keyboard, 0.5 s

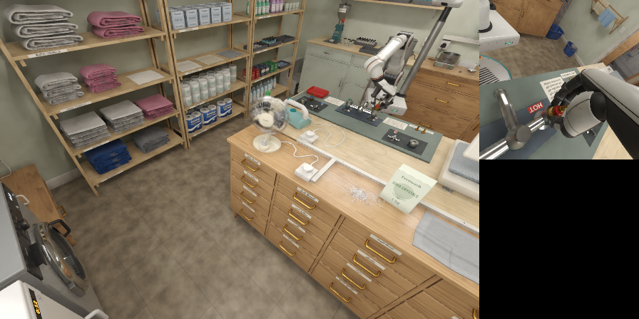R 936 680 1326, 0 100 -1, 98 0 -18, 22, tips 23 45 176, 35 88 178, 9 89 177, -15 61 79, -31 60 72. Base. Camera 1662, 2 66 75, 100 -2 0

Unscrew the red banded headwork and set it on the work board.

> w1 x15 thumb -2 -16 9 index 2 8 5 middle 0 6 4
